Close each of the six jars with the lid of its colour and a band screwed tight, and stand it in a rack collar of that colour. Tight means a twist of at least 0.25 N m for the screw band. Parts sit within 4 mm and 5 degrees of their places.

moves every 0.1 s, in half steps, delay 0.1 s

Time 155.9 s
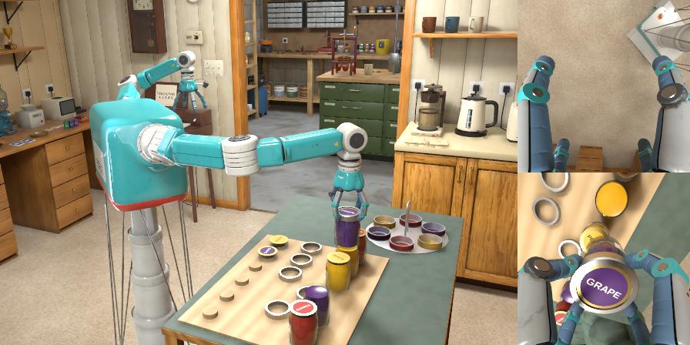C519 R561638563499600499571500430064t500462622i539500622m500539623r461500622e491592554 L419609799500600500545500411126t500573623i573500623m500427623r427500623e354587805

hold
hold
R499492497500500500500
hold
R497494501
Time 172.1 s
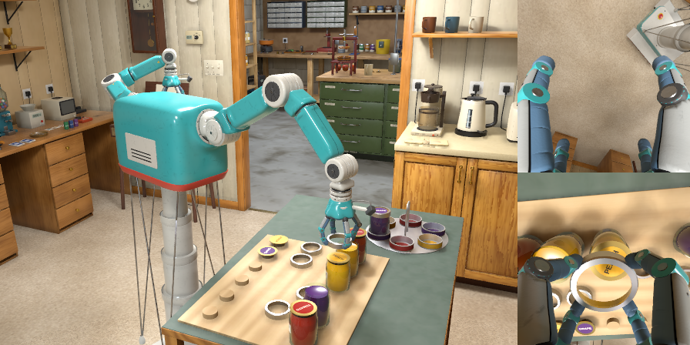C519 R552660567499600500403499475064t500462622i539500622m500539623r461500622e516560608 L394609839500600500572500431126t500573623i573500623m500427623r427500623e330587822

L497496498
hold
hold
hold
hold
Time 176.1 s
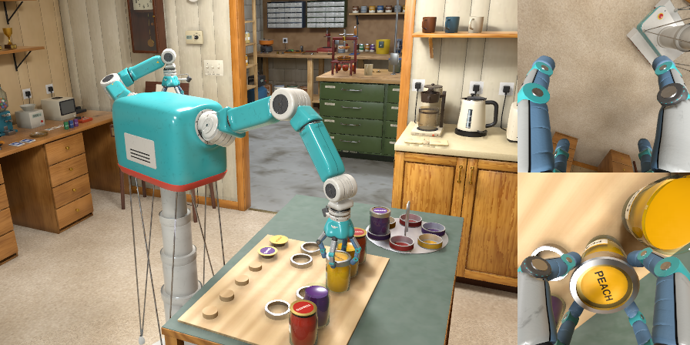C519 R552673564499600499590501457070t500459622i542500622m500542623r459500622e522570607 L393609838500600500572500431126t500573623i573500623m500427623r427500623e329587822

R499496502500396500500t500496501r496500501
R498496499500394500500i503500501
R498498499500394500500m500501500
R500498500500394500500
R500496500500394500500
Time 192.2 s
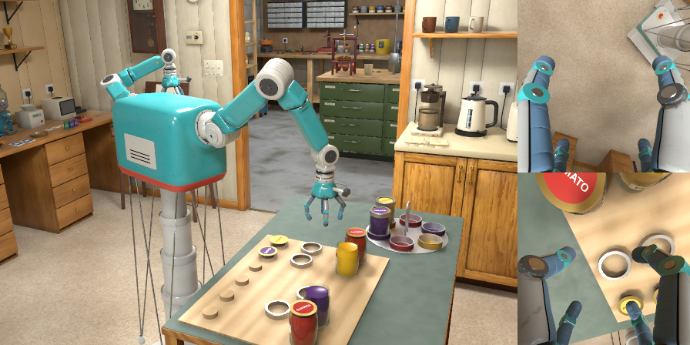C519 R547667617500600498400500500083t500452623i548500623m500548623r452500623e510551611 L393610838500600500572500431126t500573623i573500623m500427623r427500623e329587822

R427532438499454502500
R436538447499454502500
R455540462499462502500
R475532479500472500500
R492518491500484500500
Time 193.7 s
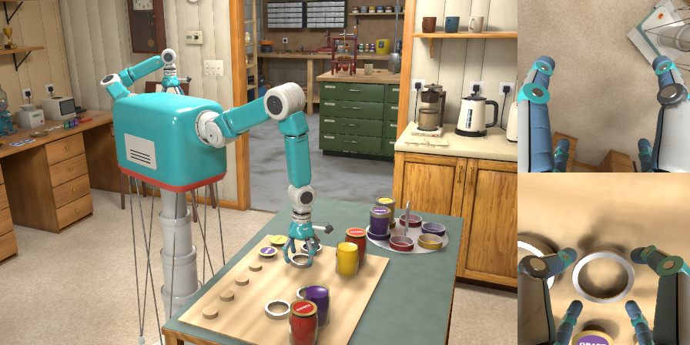C519 R528693602499600499411499455078t500454623i545500623m500546623r455500623e518568605 L393610838500600500572500431126t500573623i573500623m500427623r427500623e329587822

Rt500505500i495500500m500495500r505500500
Rt500505500i495500500m500495500r505500500
Rt500502500i500500501m500495500r501500500
R499494497t500507499i490500499m500490499r510500499
R499482497t500518495i474500493m500475493r526500493
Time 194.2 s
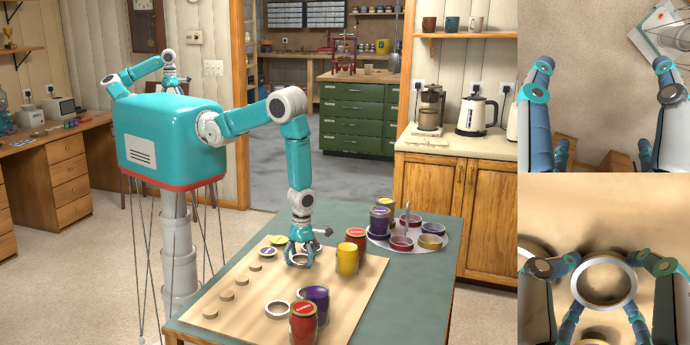C519 R529695602499600499411499455068t500459624i542500623m500541623r459500623e519570605 L393610838500600500572500431126t500573623i573500623m500427623r427500623e329587822

R501464498500498500500t500529489i460500483m500462484r539500484
R503440495500486500500t500530489i459500482m500460482r541500482
R505424487500470500500t500529489
R506418478500456500500
R511420469500446500500
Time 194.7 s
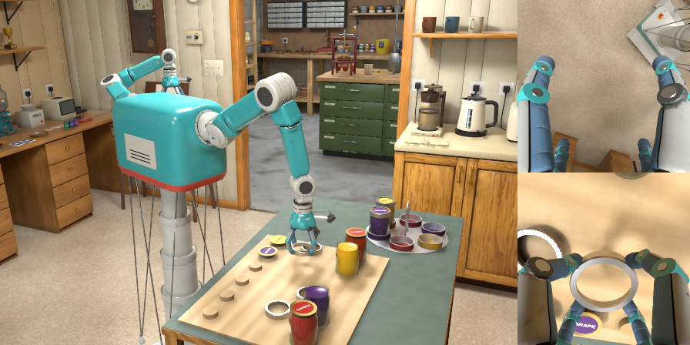C519 R530681600499600499419499442064t500461623i539500623m500539623r461500623e511560604 L393610838500600500572500431126t500573623i573500623m500427623r427500623e329587822

R516430456500442500500
R522442446500442500500
R526452434500440500500
R529460429500440500500
R529466429500442500500
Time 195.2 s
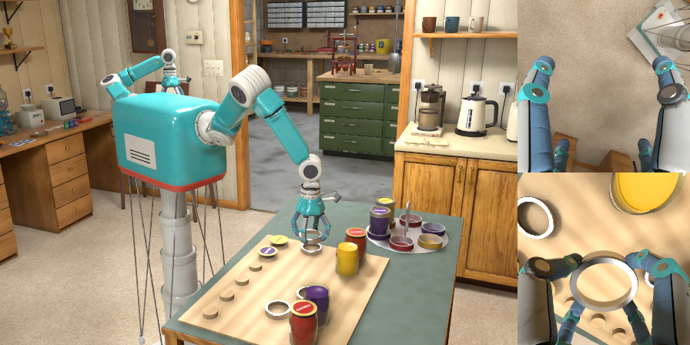C519 R536665584500600499465499406064t500461623i539500623m500539623r461500623e491556596 L393610838500600500572500431126t500573623i573500623m500427623r427500623e329587822

R526470434500444500500
R520476449500450500500e500512488
R513482469500462500500
R507490483498478499500
hold
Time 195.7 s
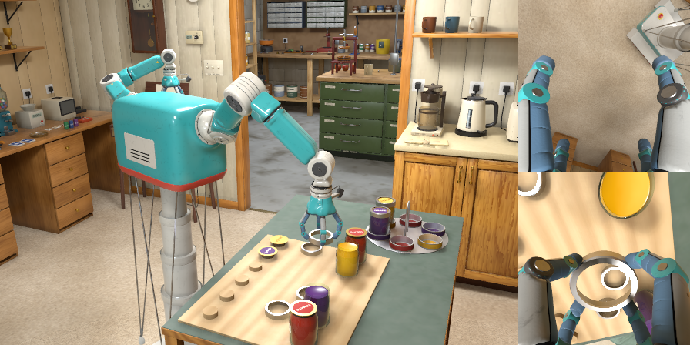C519 R540660573500600500502500400064t500461623i539500623m500539623r461500623e490559593 L393610838500600500572500431126t500573623i573500623m500427623r427500623e329586822

hold
hold
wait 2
R502498501
hold
hold
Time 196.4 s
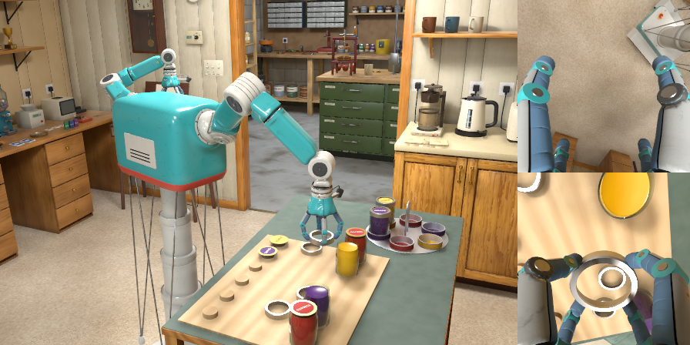C519 R541660572500600499504499400064t500461623i539500623m500539623r461500623e490559593 L393610838500600500572500431126t500573623i573500623m500427623r427500623e329587822

hold
B500500499
B500500489
B500500473
R497496498 L501496498 B500500459
R497496498 L503496499 B500499456
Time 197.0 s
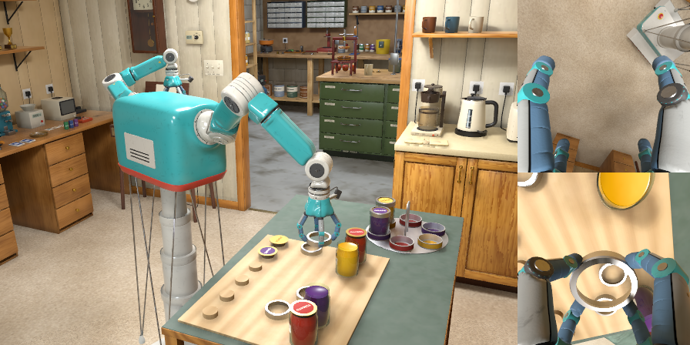C519 R537660569500600499501499400064t500461623i539500623m500539623r461500623e487559591 L397610839500600500570500429126t500573623i573500623m500427623r427500623e333587824

R498498499 B500498467
B502498486
R502496501 L496498500 B512498504
R503496502 L497498501 B526498521
R509498508 B539499540
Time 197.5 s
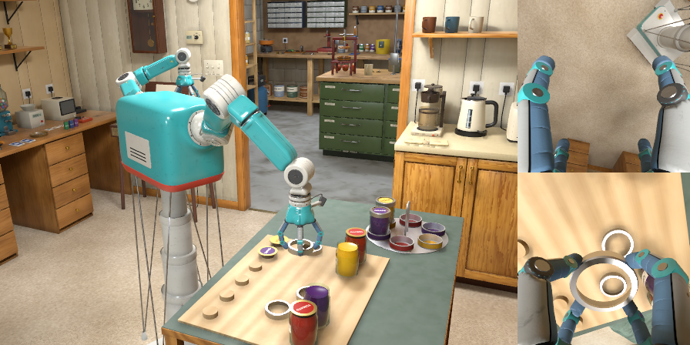C519 R525660559500600500492500400064t500461623i539500623m500539623r461500623e478559586 L410609840501600500563500423126t500573623i573500623m500427623r427500623e346587833

R512498511 L508502509 B548500556
B552501561
L495496497 B548502560
R499498497 B539503546
R497496498 B525504527
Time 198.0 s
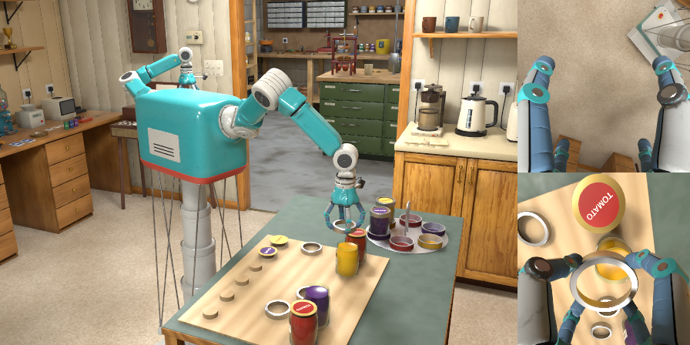C519 R564660594500600499506499400064t500461623i539500623m500539623r461500623e512559612 L409610855500600500574500432126t500573623i573500623m500427623r427500623e345586837

R493496496 L497496498
R491498488 L498494492
R493498489 L496494491
hold
hold
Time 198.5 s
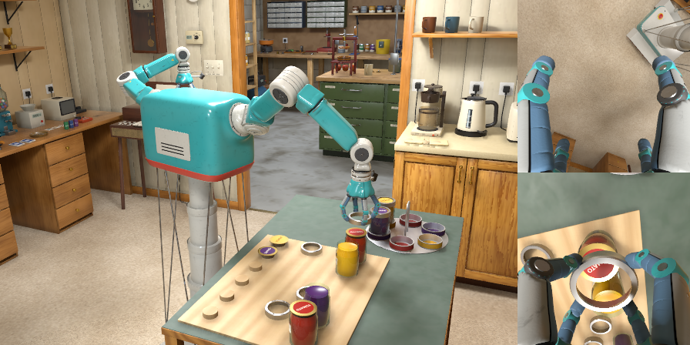C519 R574660604500600499511499401064t500461623i539500623m500539623r461500623e522559621 L406609857501600500577500436126t500573623i573500623m500427623r427500623e345587837

hold
hold
hold
hold
hold
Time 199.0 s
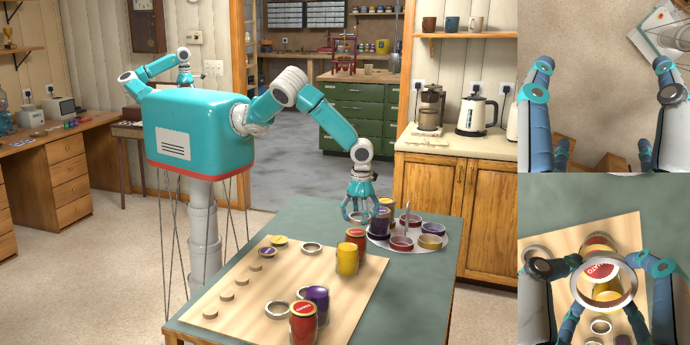C519 R574660604500600499511499401064t500461623i539500623m500539623r461500623e522559621 L407610858500600500577500436126t500573623i573500623m500427623r427500623e345587838

R491516504e511500504 B500500500
R484534504e523502508
R489544503501500503500
R496546502 L500498500
R500538500
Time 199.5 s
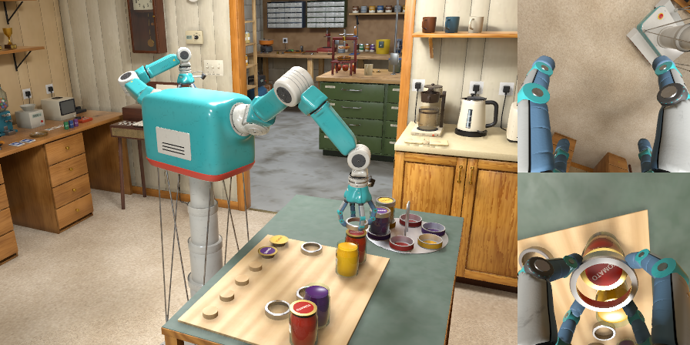C519 R572667605499600500511500401064t500461623i539500623m500539623r461500623e526560622 L408610859500600500577500436126t500573623i573500623m500427623r427500623e345587838

R500524500
R499514502
hold
L499496497
hold
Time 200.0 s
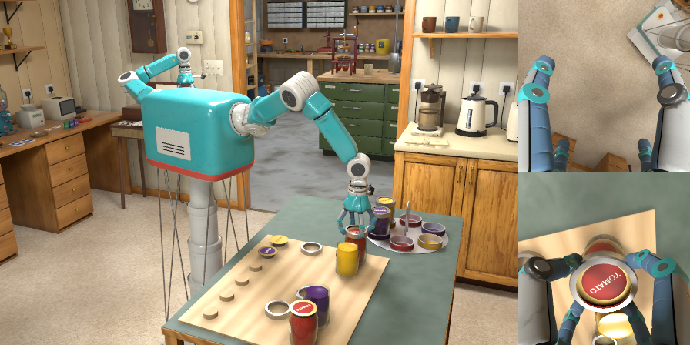C519 R572672605499600500511500401064t500461623i539500623m500539622r461500623e530563622 L407610859501600500577500436126t500573623i573500623m500427623r427500623e345587838

R500504500500502500500
R502504504500512500500
R503504506500530500500
R503504506502560501500
R504504505502588501500
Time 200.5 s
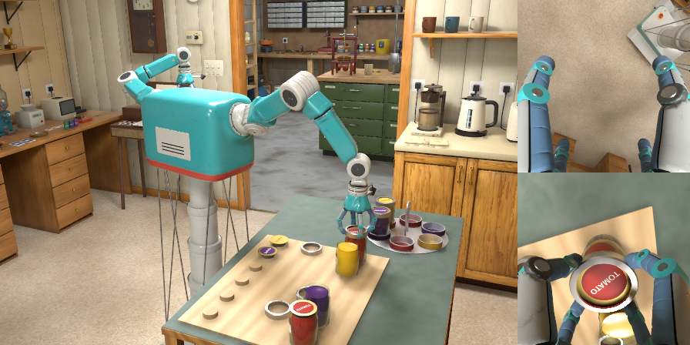C519 R572672606499600499500499400064t500461623i539500623m500539622r461500623e530563623 L407610859501600500577500436126t500573623i573500623m500427623r427500623e345586837

R504506505500600500500
R504506505500602500500
R503506502500602500500
R503506502502602501500
R503506502502604501500
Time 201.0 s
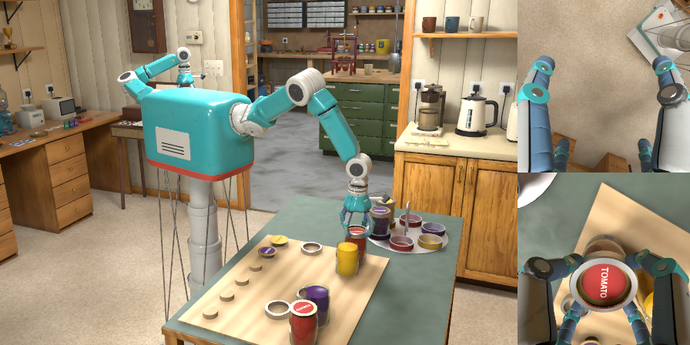C519 R572672606499600499423499436064t500461623i539500623m500539622r461500623e535561627 L407610859501600500577500436126t500573623i573500623m500427623r427500623e345586837

R503506502500604500500
R502506504500604500500
R503506502502602501500
R503506502502602501500
R501506503502604501500
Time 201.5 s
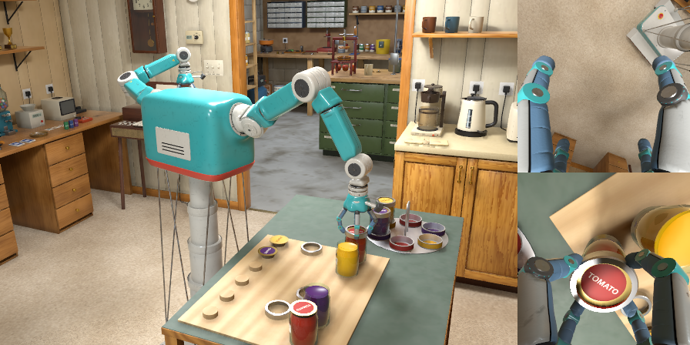C519 R572672606499600499403499525064t500461623i539500622m500539622r461500623e540560631 L407610859501600500577500436126t500573623i573500623m500427623r427500623e345586837

R501506503502604501500
R502506501502602501500
R501506503502602501500e510506506
R501508503502604501500
R501508503502604501500
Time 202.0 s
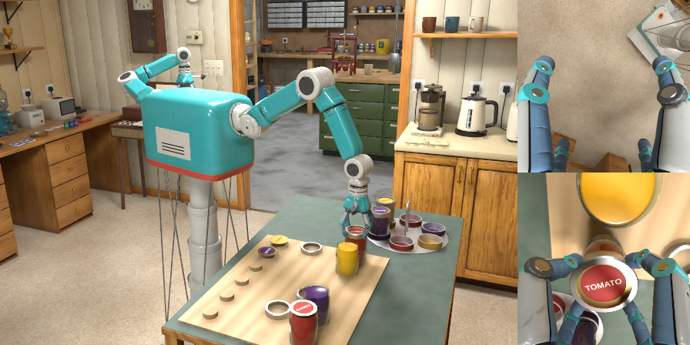C519 R572673606499600499464500593064t500461623i539500622m500539622r461500623e543560634 L407610859501600500577500436126t500573623i573500623m500427623r427500623e345587837

R501508503502602501500
R501508503502604501500
R501508503502604501500
R501508503502604501500
R501508503502602501500t500522494i468500489m500469490r532500489
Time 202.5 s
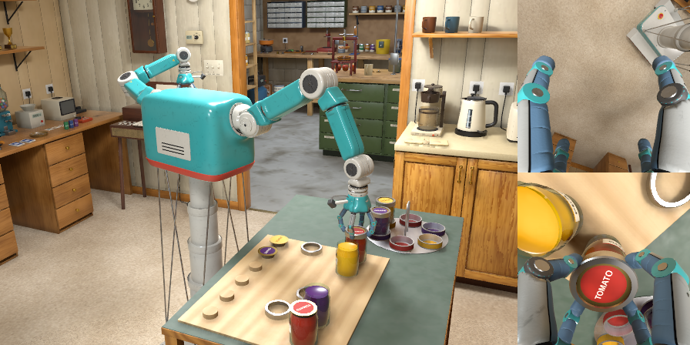C519 R572673606499600499556501583064t500461623i539500622m500539622r461500623e546560637 L407610859501600500577500436126t500573623i573500623m500427623r427500623e345587838

R501508503502602501500t500508499i488500498m500489498r512500498
R501508503502598501500t500499500i501500500m500501500r499500500
R501506503502566501500t500498500i502500500m500502500r498500500
R501502503t500497500i503500500m500503500r497500500
R502498501501468498500t500496500i504500500m500503500r497500500
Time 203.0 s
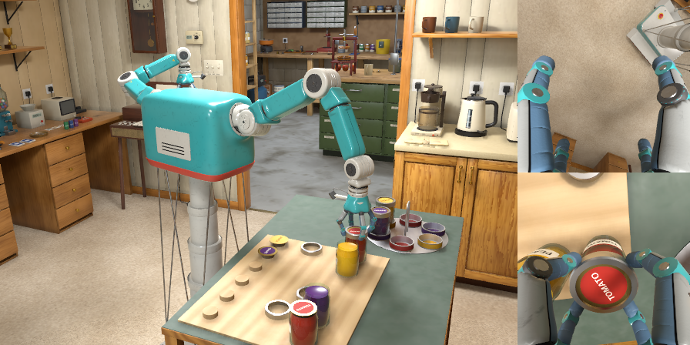C519 R573674606499600499599502512069t500459623i541500623m500541622r458500623e549561640 L407610859500600500577500436126t500573623i573500623m500427623r427500623e345587837

R500496500501418498500t500495500i505500500m500505500r495500500
R500496500500394500500e487498483
R500496500500390500500t500498500
R500496500501392498500r499500500
R497496498501392498500 L502498501
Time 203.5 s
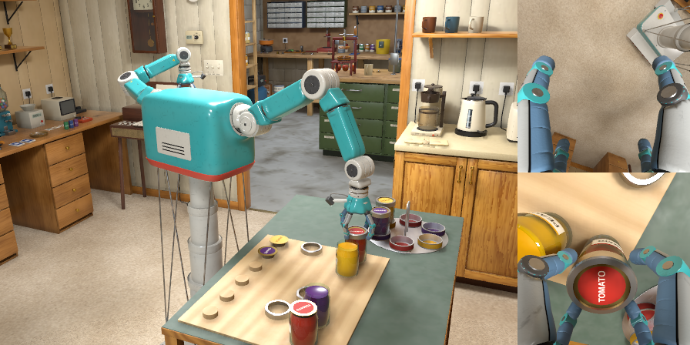C519 R573674606499600500568501574078t500454623i546500623m500545622r454500623e547560637 L407610858500600500577500436126t500573623i573500623m500427623r427500623e345586837

R498496499498392499500
R501498498498392499500
R501498498500390500500
R498496499500390500500
R498496499500392500500 L498496499
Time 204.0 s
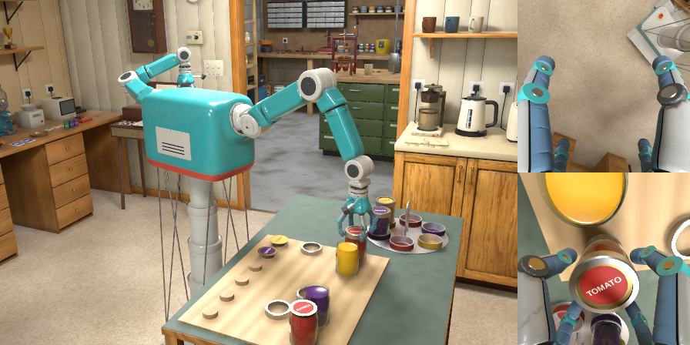C519 R573674606499600500473500596079t500454623i546500623m500546622r454500623e544560634 L408610859500600500577500436126t500573623i573500623m500427623r427500623e345587838

R500496500500392500500
R500496500501392498500
R500496500501392498500t500504500i495500500m500495500r504500500e480502482
R500498500500390500500t500505500r505500500
R501498498500398500500t500505500i495500500m500495500r505500500
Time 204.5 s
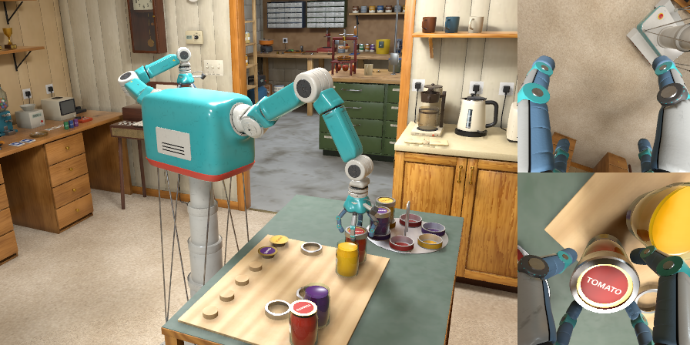C519 R573674606499600500402499518076t500455623i544500623m500544622r455500623e539561630 L407610859500600500577500436126t500573623i573500623m500427623r427500623e345587838

R501496498500436500500t500505500i495500500m500495500r505500500
R500496500t500505500i495500500m500499500r505500500
Rt500505500i500500501m500500501r505500500
Rt500501500i499500500m500499500r501500500
Rt500511498i482500497m500482497r516500497
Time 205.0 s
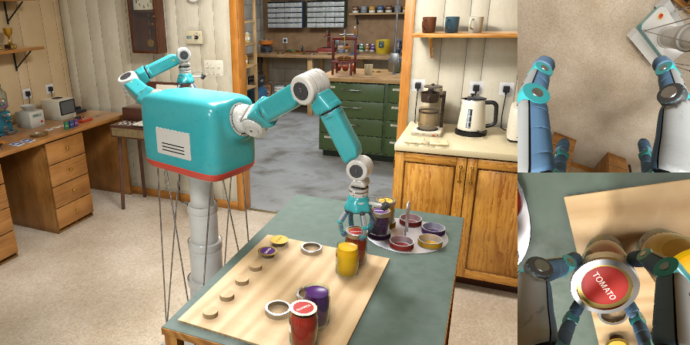C519 R573674606499600500402499479069t500460623i542500623m500543623r460500623e538561629 L407610859500600500577500436126t500573623i573500623m500427623r427500623e345587838

R498504499500504500500t500522493i466500489m500466489r531500490
R498510499500512500500t500530489i457500481m500458482r540500482
R499512502500540500500
R499516502500570500500i459500482
R499518502502584501500
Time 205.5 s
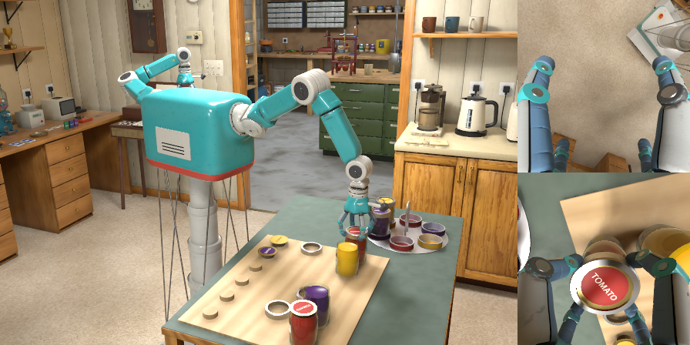C519 R573674606499600499400499493064t500462623i540500623m500539622r462500622e539561629 L407610859501600500577500436126t500573623i573500623m500427623r427500623e345587838

R497518501502588501500m500460483
R499520502501590503500
R499520502501590503500
R499522502502588501500
R498522503502588501500
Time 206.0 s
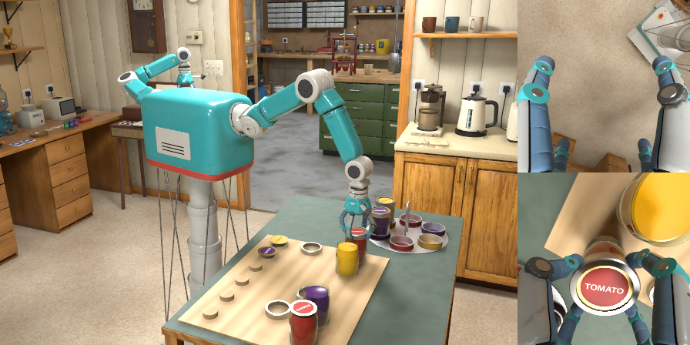C519 R573674606500600499431501573064t500462623i540500622m500539622r462500622e543561633 L407610859501600500577500436126t500573623i573500623m500427623r427500623e345587838

R498522503503588502500
R498522503503588502500
R498524503502580501500
R498524503502572501500
R498524503503568502500
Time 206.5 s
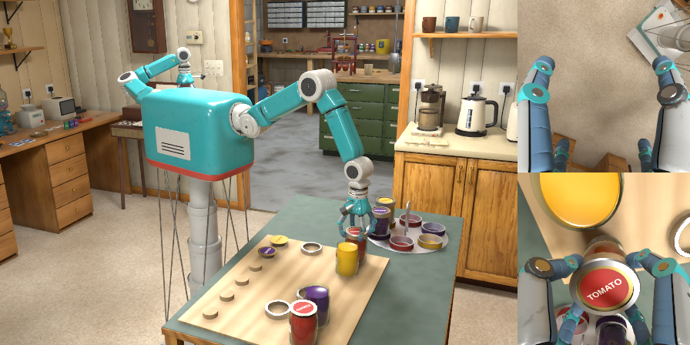C519 R573675606500600499501501600064t500462623i540500622m500539622r462500622e545561635 L407610859501600500577500436126t500573623i573500623m500427623r427500623e345587838

R498524503503566502500
R498524503503566502500
R499524506503564502500
R499526506502550501500
R498526503502534501500
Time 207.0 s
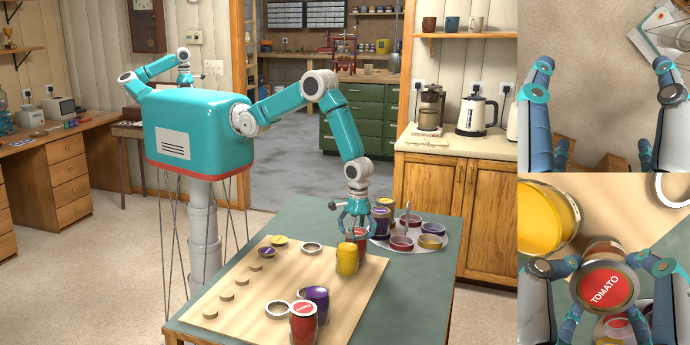C519 R573675606500600499551501586064t500462622i540500622m500539622r462500622e547562637 L407610859501600500577499436126t500573623i573500623m500427623r427500623e345587838

R504502498500498500500
hold
L502496497
hold
R501504498
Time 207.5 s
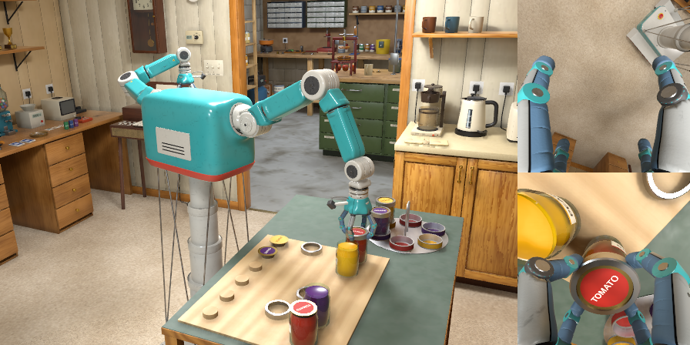C519 R573674606500600498556502583064t500462623i540500622m500539622r462500622e547561637 L407610859500600500577500436126t500573623i573500623m500427623r427500623e345587838

hold
hold
Re493504489
Re487504483 L501496498
hold
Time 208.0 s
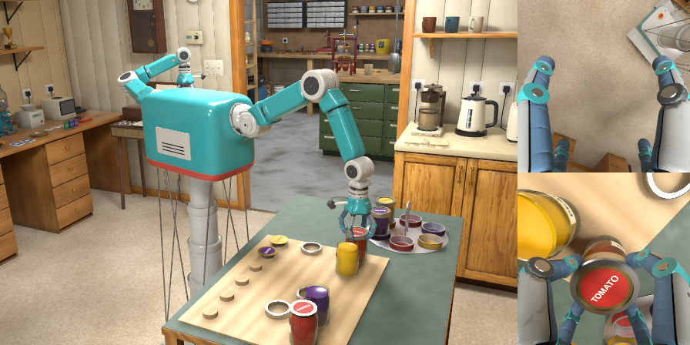C519 R573674605500600498557502582064t500462623i540500622m500539622r462500622e546561636 L407610859500600500577500436126t500573623i573500623m500427623r427500623e345587838

Re490504485
R501502498500500500500e486504480
Re487504483
Re487504486
R503488499
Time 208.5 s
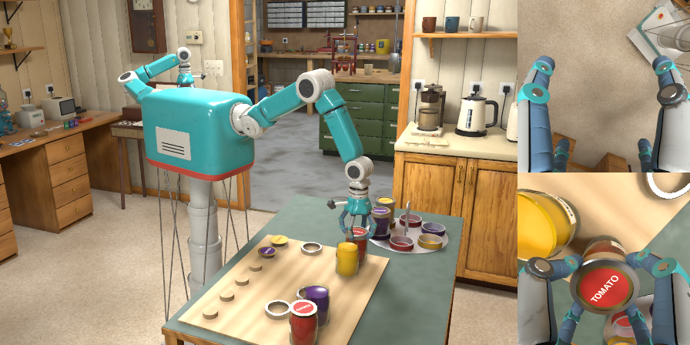C519 R573674605500600499556501583064t500462623i540500622m500539622r462500622e542561632 L407610859500600500577500436126t500573623i573500623m500427623r427500623e345587838

R503466499502500501500
R505432503502494501500
R510404510500486500500
R515396518500476500500e456448512
R522404526500468500500
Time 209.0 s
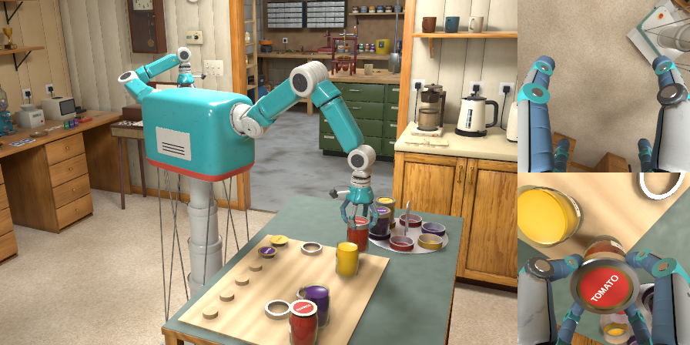C519 R575660607499600499550501586064t500462623i540500623m500539622r462500622e534551634 L407610859500600500577500436126t500573623i573500623m500427623r427500623e345587838

R531418534500466500500
R537428540500466500500
R547438550502466501500
R555446561503464499500e502500504
R561456567501464498500e510508499
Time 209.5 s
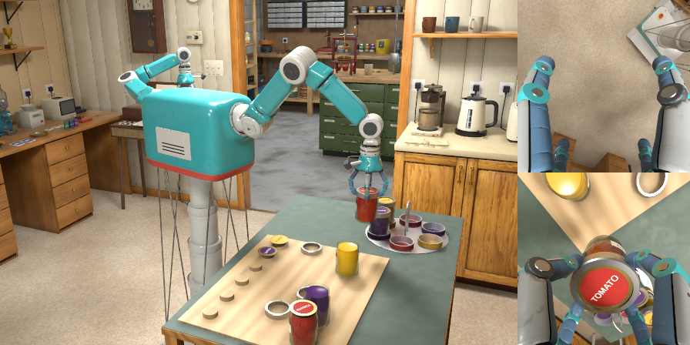C519 R584642617498600499524501597064t500462623i540500623m500539622r462500622e530546637 L407610859500600500577500436126t500573623i573500623m500427623r427500623e345587838

R564468569501466498500e523516500
R567478573500466500500e537524503
R567486575500466500500e545532503
R571492577501466498500
R570496575501466498500
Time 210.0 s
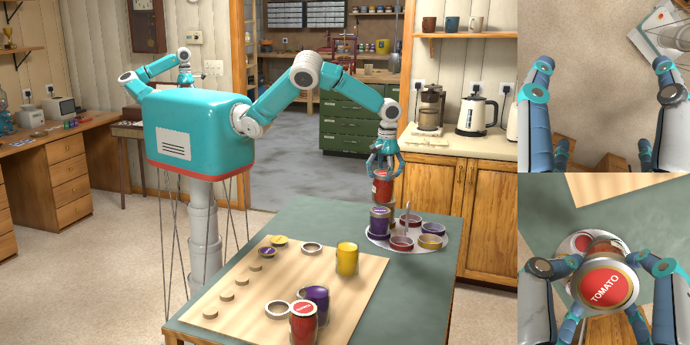C519 R602636636498600499491501600064t500462623i540500623m500539622r462500622e537551637 L408610859500600500577500436126t500573623i573500623m500427623r427500623e345587838

R570500575502466501500
R569500576502466501500
R569502576501466498500
R569502576501466498500
R570506575501466498500
